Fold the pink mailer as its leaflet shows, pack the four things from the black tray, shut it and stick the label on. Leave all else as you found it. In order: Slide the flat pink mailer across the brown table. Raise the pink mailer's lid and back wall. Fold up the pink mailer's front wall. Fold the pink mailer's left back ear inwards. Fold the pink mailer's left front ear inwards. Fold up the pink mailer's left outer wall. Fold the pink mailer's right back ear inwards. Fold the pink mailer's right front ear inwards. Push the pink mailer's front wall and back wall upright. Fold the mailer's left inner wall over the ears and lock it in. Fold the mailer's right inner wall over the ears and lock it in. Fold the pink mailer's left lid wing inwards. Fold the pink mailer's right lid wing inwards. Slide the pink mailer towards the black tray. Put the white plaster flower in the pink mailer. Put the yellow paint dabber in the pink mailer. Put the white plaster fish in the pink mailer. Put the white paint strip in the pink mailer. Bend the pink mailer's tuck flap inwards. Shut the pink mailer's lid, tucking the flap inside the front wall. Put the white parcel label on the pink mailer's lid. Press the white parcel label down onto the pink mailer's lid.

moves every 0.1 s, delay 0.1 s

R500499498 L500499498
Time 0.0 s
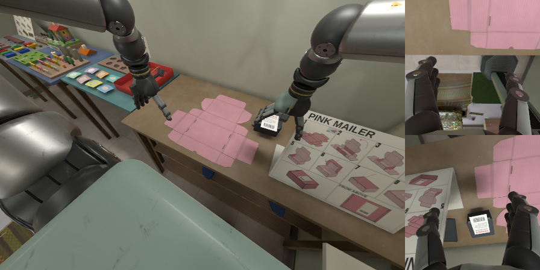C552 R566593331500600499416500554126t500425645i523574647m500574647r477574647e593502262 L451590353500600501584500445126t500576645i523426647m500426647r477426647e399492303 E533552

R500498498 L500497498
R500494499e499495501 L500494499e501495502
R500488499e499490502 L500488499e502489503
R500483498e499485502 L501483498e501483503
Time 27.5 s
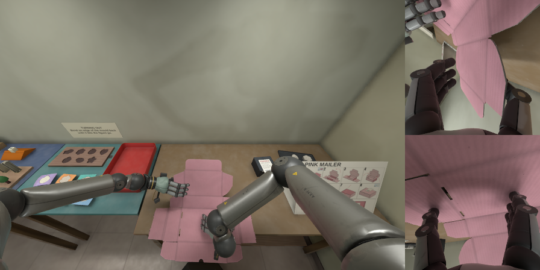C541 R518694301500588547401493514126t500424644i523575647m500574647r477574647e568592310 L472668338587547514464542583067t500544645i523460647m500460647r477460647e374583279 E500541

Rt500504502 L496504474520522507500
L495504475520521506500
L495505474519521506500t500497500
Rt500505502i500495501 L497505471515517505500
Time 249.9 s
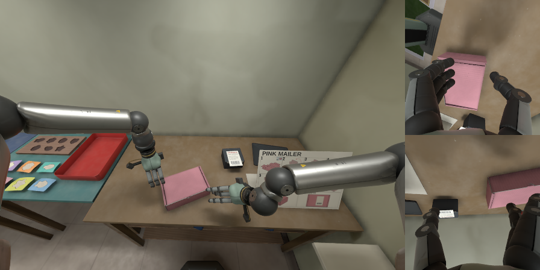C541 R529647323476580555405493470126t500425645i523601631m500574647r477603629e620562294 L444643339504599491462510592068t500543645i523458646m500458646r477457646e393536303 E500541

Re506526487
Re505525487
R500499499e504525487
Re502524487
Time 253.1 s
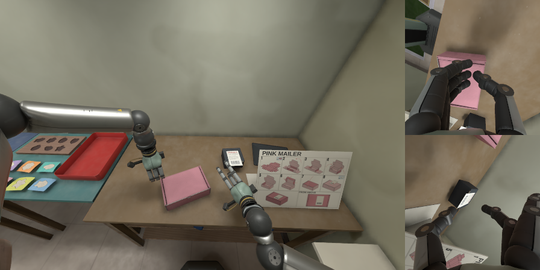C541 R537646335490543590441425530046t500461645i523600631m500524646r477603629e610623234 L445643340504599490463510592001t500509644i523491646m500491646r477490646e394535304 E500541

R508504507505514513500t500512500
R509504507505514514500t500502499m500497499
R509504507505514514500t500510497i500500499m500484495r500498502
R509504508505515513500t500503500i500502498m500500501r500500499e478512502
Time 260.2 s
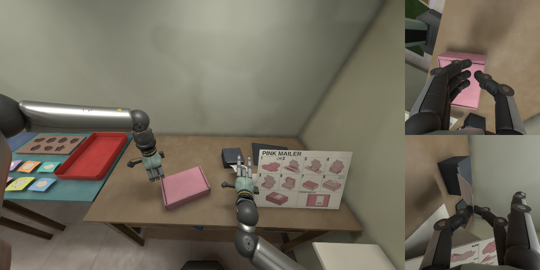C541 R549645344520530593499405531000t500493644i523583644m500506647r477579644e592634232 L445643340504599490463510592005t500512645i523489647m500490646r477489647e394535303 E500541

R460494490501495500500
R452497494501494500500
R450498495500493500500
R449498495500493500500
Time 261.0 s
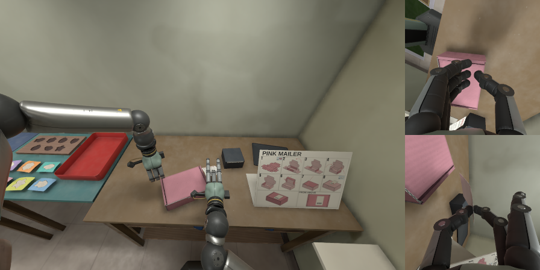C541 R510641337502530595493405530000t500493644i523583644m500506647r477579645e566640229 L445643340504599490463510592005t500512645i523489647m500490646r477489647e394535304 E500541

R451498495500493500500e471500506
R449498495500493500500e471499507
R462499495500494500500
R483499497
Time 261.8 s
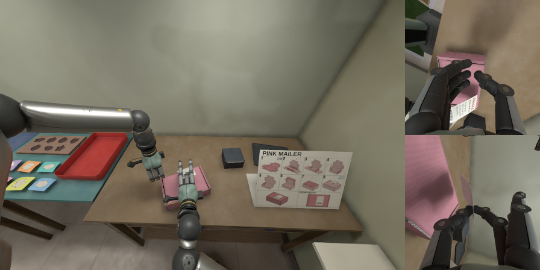C541 R482641335490530595489405529000t500493644i523583644m500506647r477579645e551640232 L445643340504599490463510592005t500512645i523489647m500490646r477489647e394535304 E500541

R502506497 L509502503499500499500
R504513496 L517505506498500499500
R505516495 L521505507498500499500
R505515495499500500500 L520504507498500499500
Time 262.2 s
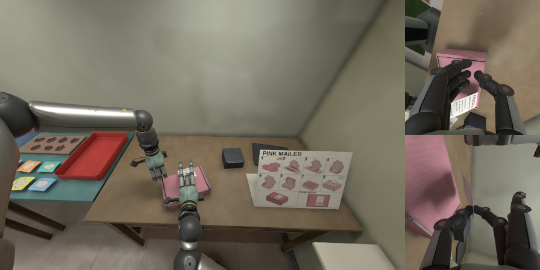C541 R483644334490530595489405529000t500493644i523583644m500506647r477579645e554640231 L450645342505599488463513592005t500512645i523489647m500490646r477489647e400537307 E500541

R503512494498500500500 L519504507498500499500
R503510494497500499500 L518504506497500499500
R502510495496500498500 L518504506497500499500
R502509496495500498500 L519504506498500499500
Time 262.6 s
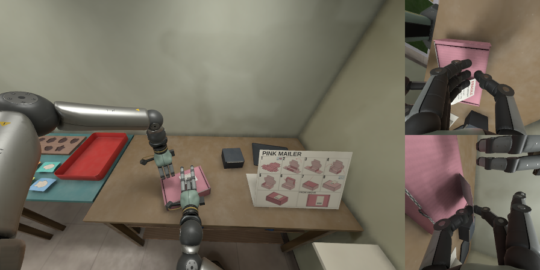C541 R484650332490533594487406532000t500493644i523583644m500506647r477579645e555640229 L458647346507598484463517591005t500512645i523489647m500490646r477489647e408540311 E500541

R502509497493500498500 L519504507498500499500
R501509498493500498500 L517504506498500499500
R501505498496500498500 L510502503
L504500500
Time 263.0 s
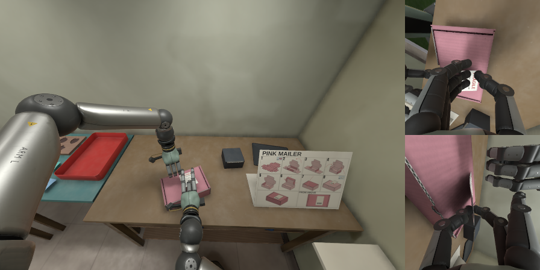C541 R485655331491542590485410540000t500493644i523583644m500506647r477579645e552640228 L465649348508598481464521591005t500512645i523489647m500490646r477490647e414543314 E500541

hold
hold
L518503505497500499500
R500500500 L534508510495500499500
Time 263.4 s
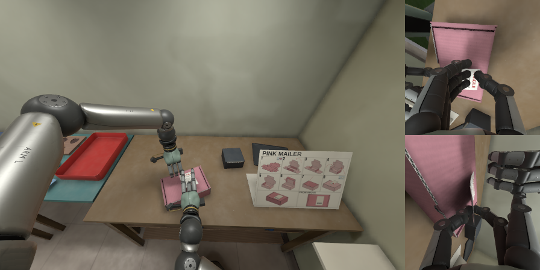C541 R485655331492542590484410541000t500493644i523583644m500506647r477579645e552640228 L465649349508598481464521591005t500512645i523489647m500490646r477490647e414543314 E500541

L533513506496500499500
L522515500498500499500
L511515495499500499500
L504513494
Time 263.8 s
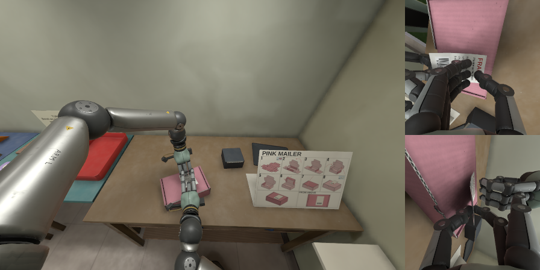C541 R484655331492542590484410541000t500493644i523583644m500506647r477579645e552640228 L478655351510596475465527589005t500512645i523489647m500490646r477489647e427550318 E500541

L501511495
L501508497
L501508498
L501509498
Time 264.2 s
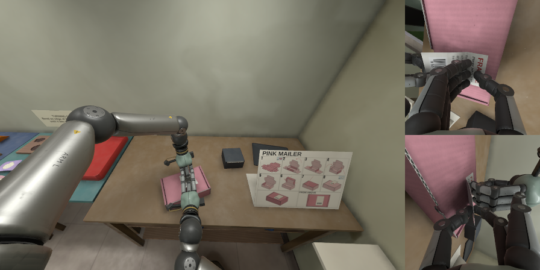C541 R485655331492542590484410541000t500493644i523583644m500506647r477579645e552640228 L479659350511596475465527589003t500510644i523489647m500490646r477489647e428552318 E500541

L501508497t500505502
Lt500507503
Lt500509505
Lt500511505
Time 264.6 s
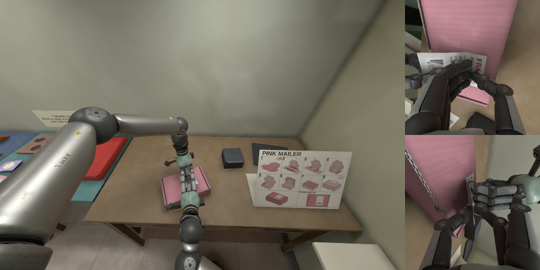C541 R485655331492542590484410541000t500493644i523583644m500506647r477579645e552640229 L479660351511596475464527589000t500506641i523489647m500490646r477489647e428553319 E500541

Rt500505497m500490495r500499500 Lt500512506
R500498500t500502499i500502499m500496498 Lt500514506
R500497501t500499500i500501500m500501500r500501500 Lt500515507
R500497501r500501500 Lt500516507
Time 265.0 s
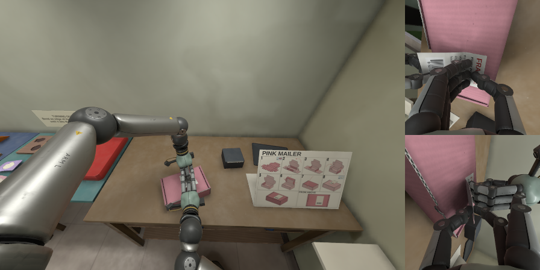C541 R485655331492542590484410541000t500493644i523583644m500506647r477578645e552640229 L479660351511596475465527589000t500506642i523489647m500489646r477489647e428553319 E500541

R500497501t500499500m500501500 L500506497t500517507
R500497501t500499500i500499500m500501500 Lt500518507
R500497501t500496500i500504497m500503500r500505497 Lt500519507
R500497501t500492500i500510494m500506500r500511494 Lt500520507
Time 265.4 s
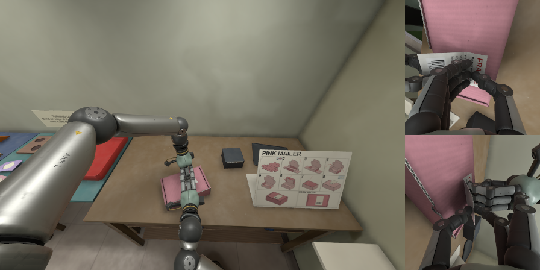C541 R484654332492542590484410541000t500491645i523583644m500508647r477579645e551640229 L479660351511596475465527589000t500507643i523489647m500489646r477489647e428553319 E500541

R501497500t500487500i500513491m500509500r500516491 Lt500521507
R501498500t500486500i500512491m500509500r500516490 Lt500522507
Rt500487500i500510492r500511492 Lt500523507
Ri500507494r500506495 Lt500523507
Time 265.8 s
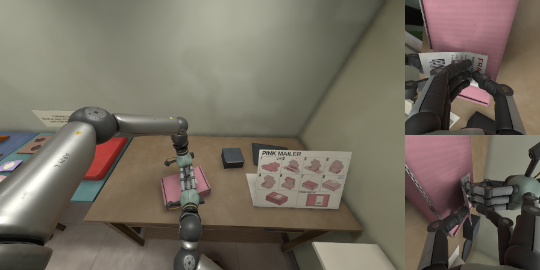C541 R484653332491542590484410541017t500481645i523594636m500516647r477595636e551640230 L479659351511596475465527589001t500508643i523489647m500489646r477489647e428553319 E500541

Ri500505496r500504496 Lt500524507
Rt500498500
Rt500501500r500503497 Lt500524507
R501500499r500502498 Lt500524507
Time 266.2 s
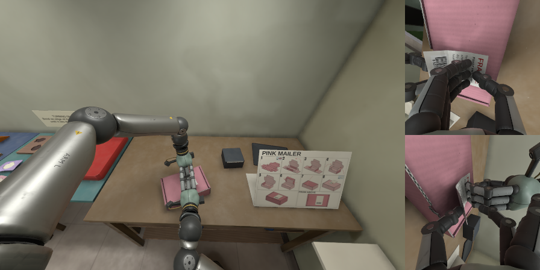C541 R484653332492542590484410541028t500473645i523602629m500519647r477599632e551640230 L479659350511596475465527589002t500509643i523489647m500489646r477489647e428553319 E500541

R502500497t500503500 Lt500524507
R502500495t500503500
R502500495t500504500 Lt500525507
R503500495t500505500r500503498
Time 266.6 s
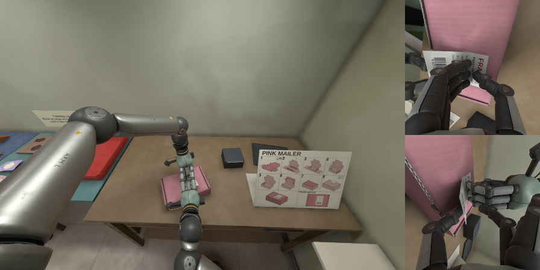C541 R485653331492542590484410541027t500474645i523603629m500519647r477598633e552640229 L479659350511596475465527589002t500509643i523489647m500489646r477489647e429553319 E500541

R503499494t500506500
R503499493t500506499r500504496
R502499493r500503497 Lt500525507
R502499492t500506498e503500499
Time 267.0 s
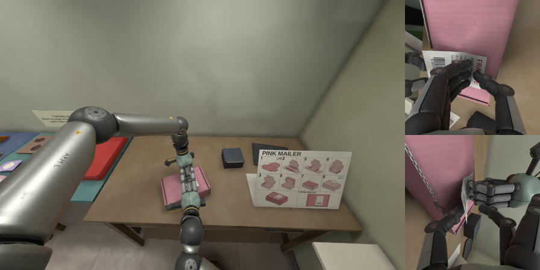C541 R485653330492542590484410540025t500476646i523603629m500519647r477600631e553640227 L479659350511596475465527589003t500510643i523489647m500489646r477489647e428552319 E500541

R502498492t500506498
R503498492
R503499491t500506497
R502499491
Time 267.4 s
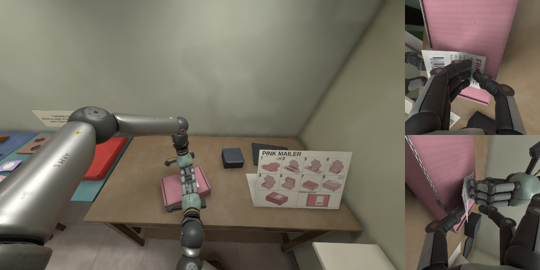C541 R486653328492542590484410540024t500477646i523603629m500519647r477602629e554640227 L479659350511596475465528589003t500510643i523489647m500489646r477489647e428552319 E500541

R501500495t500500499
R501500497t500498501
R502500497t500497501
hold
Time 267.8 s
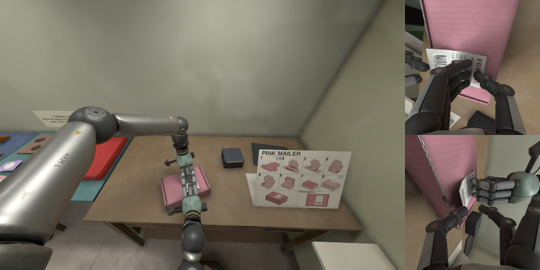C541 R487653326492542590484410541020t500481644i523603629m500519647r477602629e555640226 L479659351511596475465527590004t500511644i523489647m500489646r477489647e428553319 E500541

hold
Lt500523507
hold
hold
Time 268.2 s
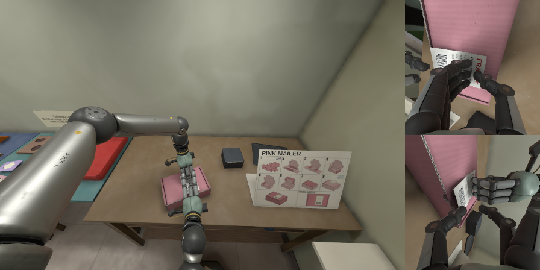C541 R487653325492542590484410541022t500480644i523603629m500519647r477602629e555640225 L479659351511596475465527590004t500511644i523489647m500489646r477489647e428552319 E500541

hold
hold
R500501501 Lt500523506
hold
hold
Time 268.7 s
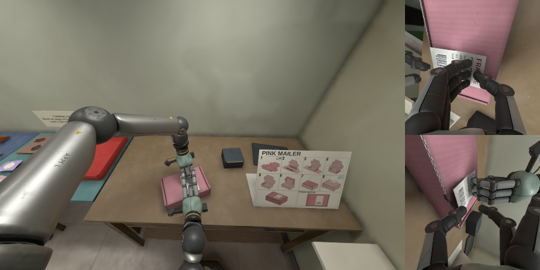C541 R487653325492542590484410541022t500480644i523603629m500519647r477602629e555640225 L479659351511596475465527590003t500510644i523489647m500489646r477489647e428552319 E500541

hold
L498507498
L497506499
Lt500522506e502501500
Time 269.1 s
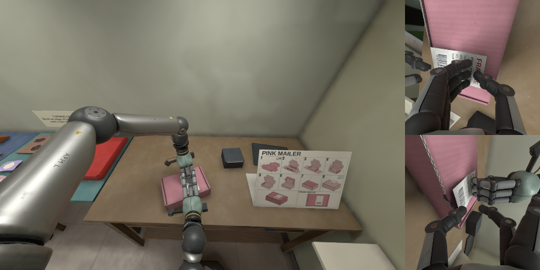C541 R487653325492542590484410541022t500480644i523603629m500519647r477602629e555640225 L479659350511596475465527590004t500511644i523489647m500489646r477489647e428552319 E500541

L496506501
L495506501
L495506501t500521506
L495507500t500519506
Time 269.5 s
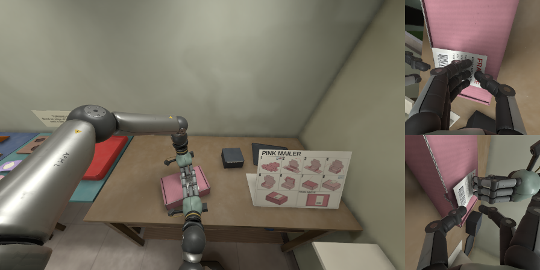C541 R487653325492542590484410541022t500480644i523603629m500519647r477602629e555640225 L479659351511596475465527590006t500513644i523489647m500489646r477489647e428551319 E500541

L495507501
L494507501t500518506
L494507501
L494507501
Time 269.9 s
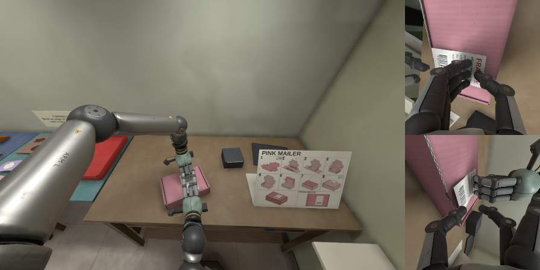C541 R487653325492542590484410541022t500480644i523603629m500519647r477602629e555640225 L478659352511596475465527590005t500512644i523489647m500489646r477489647e428551319 E500541

L494507501t500518505
hold
hold
hold
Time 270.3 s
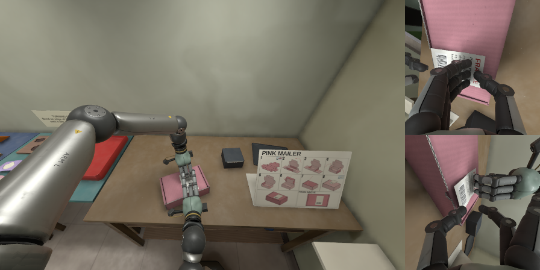C541 R487653325492542590484410541022t500480644i523603629m500519647r477602629e555640225 L477659352511596475465527590004t500511644i523489647m500489646r477489647e428551319 E500541

R518490496t500496501m500503500 L497503498501499502500
R538480494t500492501m500507500 L497500498503499502500t500518505
R547478498t500490500m500510500 L499497498503499502500
R547481504t500488500m500511500e540496503 L501496498504500502500t500513504
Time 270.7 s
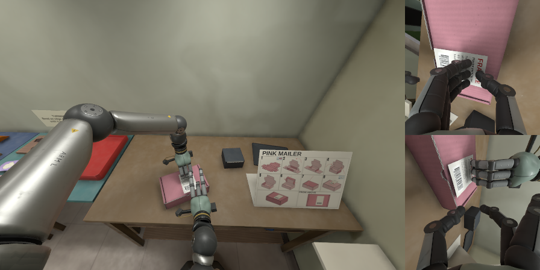C541 R501647324491543590484410541034t500474645i523603629m500525647r477602629e566640222 L477657352509597478463524590012t500519647i523489647m500489646r477489647e427550318 E500541

R547483508t500488500m500512500e542494507 L501496498507500503500t500508502
R548483510t500488500m500512500e543492508 L500495497510499504500t500503501
R548483510t500490500e546488509 L501496495512500505500t500494499
R544484508e546485509 L503498494513500505500t500488497
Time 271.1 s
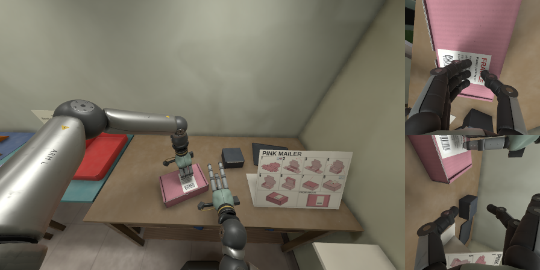C541 R519640327491543590484410541057t500462645i523603629m500537647r477602629e580637224 L477656351505599489462512592019t500525649i523489647m500489646r477489647e424547317 E500541

R527490505 L503504493509500504500t500488496
L502508493
R500499500 L501510496501500500500
L499509498
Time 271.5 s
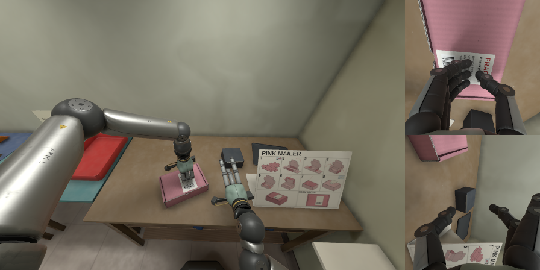C541 R528637330491542590484410541065t500458645i523603629m500540647r477602629e592633226 L478658349500600500462500592007t500514645i523489647m500489646r477489647e423546317 E500541

L499505499
L499504498
L499500498t500500501
L499496497
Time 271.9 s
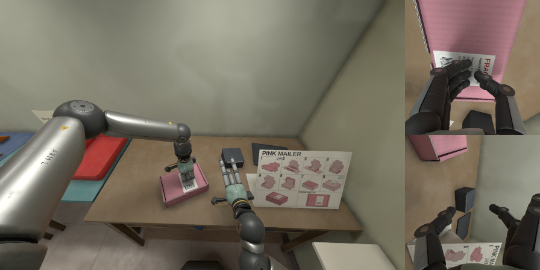C541 R528637330492542590484410541065t500458645i523603629m500540647r477602629e593633227 L478659349500600501462499592005t500512644i523489647m500489646r477489647e424548318 E500541

L501492493
L504490489
L505495487
L504503488
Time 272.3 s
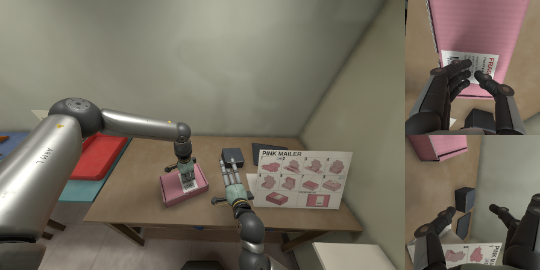C541 R528637329492542590484410541065t500458645i523603629m500540647r477602629e593633226 L479657346500600500462500592005t500512645i523489647m500489646r477489647e423546317 E500541

L502508492
L501509496
L500507499
L500504499
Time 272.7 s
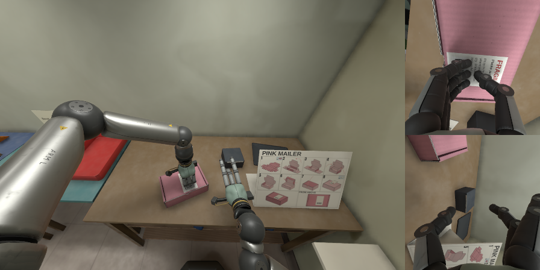C541 R528637330492542590484410541065t500458645i523603629m500540647r477602629e593633226 L480659344500600500462500592004t500511645i523489647m500489646r477489647e423548317 E500541

L500502498
L500498498t500502501
L501493496
L503490493t500501500
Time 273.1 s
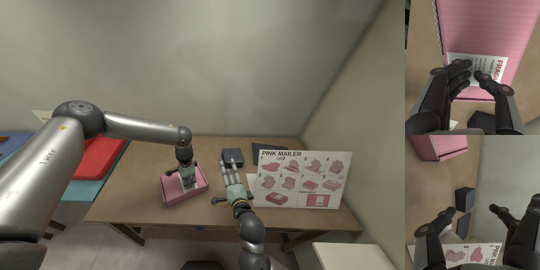C541 R528637330492542590484410541065t500458645i523603629m500540647r477602629e593633226 L480659343500600500462500592005t500512645i523489647m500489646r477489647e423548317 E500541

L504493488e503493500
L505498485e502498500
L504504489e504503501
L501508494e503506501
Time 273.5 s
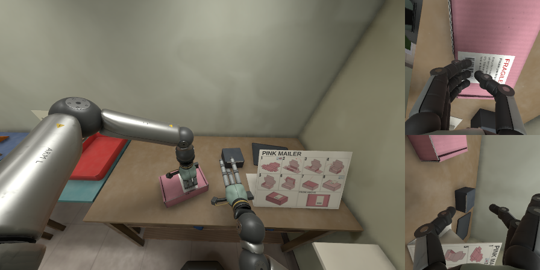C541 R528637330492542590484410541065t500458645i523603629m500540647r477602629e593633226 L482657339500600500462500592006t500513645i523489647m500489646r477489647e423545317 E500541

L500508498
L500507498
L500502499
L500500498
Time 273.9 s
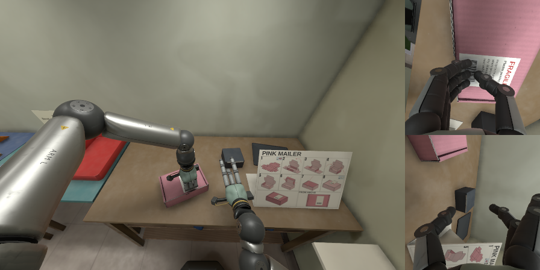C541 R528637330492542590484410541065t500458645i523603629m500540647r477602629e593633226 L483660338500600501462500592005t500512644i523489647m500489646r477489647e424547318 E500541

L500496498
L501491496
L503490491
L505493486
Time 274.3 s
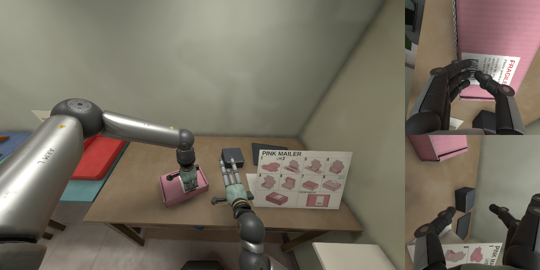C541 R528637330492542590484410541065t500458645i523603629m500540647r477602629e593633226 L483658337500600500462500592006t500513645i523489647m500489646r477489647e423546317 E500541

L505501487
L503507492
L501509496
L500507499
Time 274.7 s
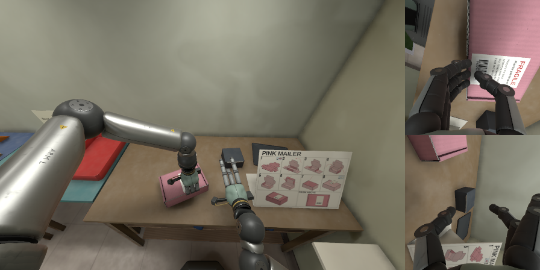C541 R528637330492542590484410541065t500458645i523603629m500540647r477602629e593633226 L485659333500600500462500592006t500513645i523489647m500489646r477489647e424547318 E500541

L500505499
L499504498
hold
hold
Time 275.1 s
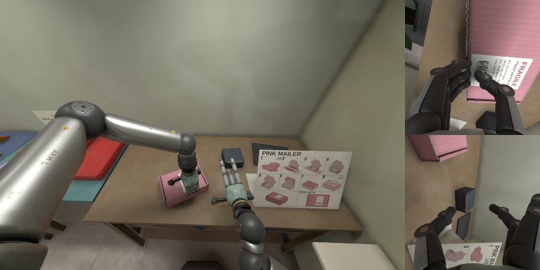C541 R528637330492542590484410541065t500458645i523603629m500540647r477602629e593633227 L485660333500600501462499592005t500512645i523489647m500490646r477491646e424548318 E500541

Lm500499501r500498501
hold
Lt500500501
Lm500498501r500497501
hold
R500499498 L500504498
Lm500498501
R499500499
hold
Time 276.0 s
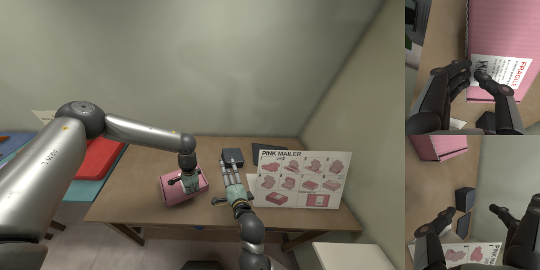C541 R528637329492542590484410541065t500458645i523603629m500540647r477602629e593633226 L485660333500600501462499592004t500511645i523489647m500490646r477490646e424548318 E500541

Lt500501501
L500500497t500505501i500497500m500494501r500493502
R500499499 L500494497t500510500i500493500m500490501r500489501
L499484498t500515500i500490500m500485500r500484501
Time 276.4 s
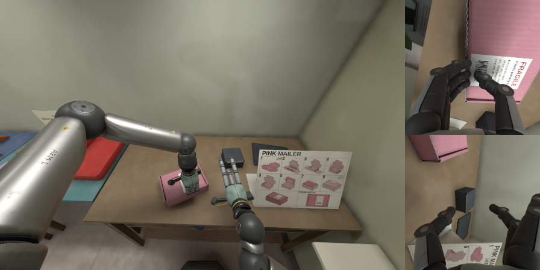C541 R528638329492542590484410541065t500458645i523603629m500540647r477602629e593633226 L485660333500600501462500592005t500512645i523489647m500489647r477489646e424548318 E500541

L498473499i500489500r500486499
L490470497t500511499i500488500m500491499
L479473493t500510500i500488500m500491500r500492500e479479492
L466480490t500511500i500488500m500490500r500492500
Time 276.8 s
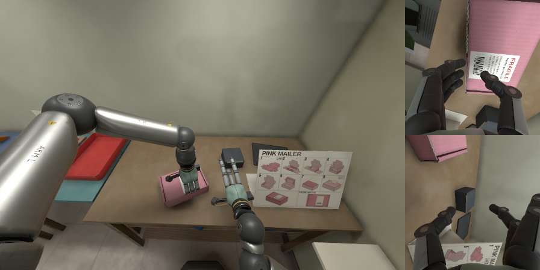C541 R528637329491542590484410541065t500458645i523603629m500540647r477602629e592633226 L482649332500600500462500592036t500527645i523475647m500474646r477472646e417540315 E500541

L456486488t500511500i500489500m500489500r500490500
L451490486t500511500i500490500m500490500r500490500
L450491486i500493500
L449492485e455493472
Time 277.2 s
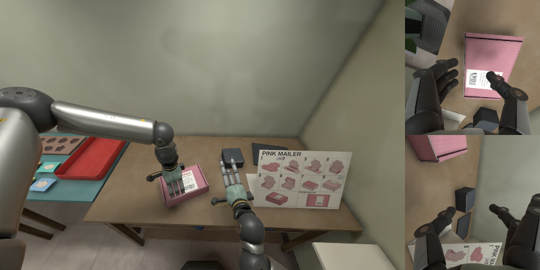C541 R528638329491542590484410541065t500458645i523603629m500540647r477602629e593633226 L463643327501600501462500592060t500539645i523462647m500462647r477461647e398536306 E500541

L450491485e458493469
L451491485
L451491486
L463493489
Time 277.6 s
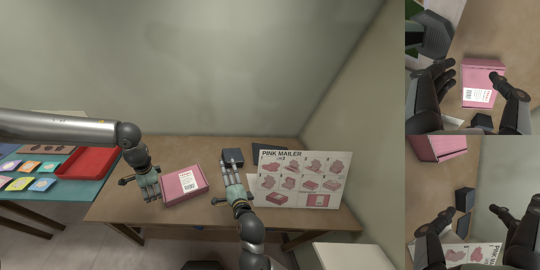C541 R528637329491542590484410541065t500458645i523603629m500540647r477602629e593633226 L443640322501600501462500592065t500542645i523460647m500460647r477459647e383534295 E500541

L483497494
L498499499
hold
hold
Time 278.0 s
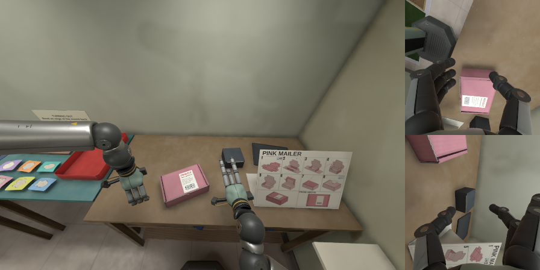C541 R528637330492542590484410541065t500458645i523603629m500540647r477602629e593633227 L433638319500600501462500592065t500542645i523460647m500460647r477459647e376535287 E500541

hold
L500499498
hold
hold
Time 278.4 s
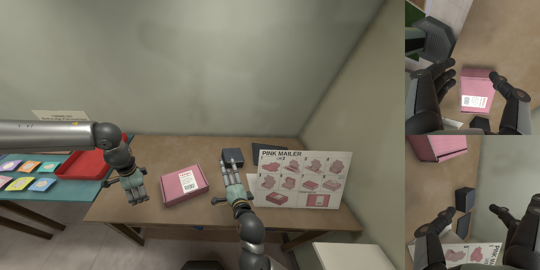C541 R528637329492542590484410541065t500458645i523603629m500540647r477602629e593633226 L433638319500600500462500592065t500542645i523460647m500460647r477459647e376535287 E500541

hold
hold
hold
hold
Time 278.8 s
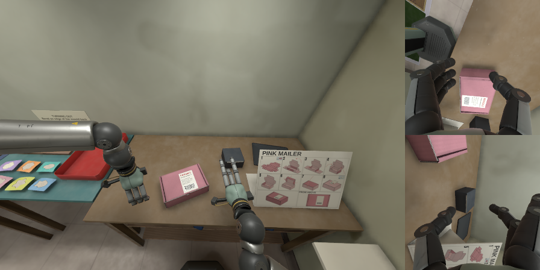C541 R528637329492542590484410541065t500458645i523603629m500540647r477602629e593633226 L433638319500600500462500592065t500542645i523460647m500460647r477459647e375535287 E500541

hold
hold
hold
hold
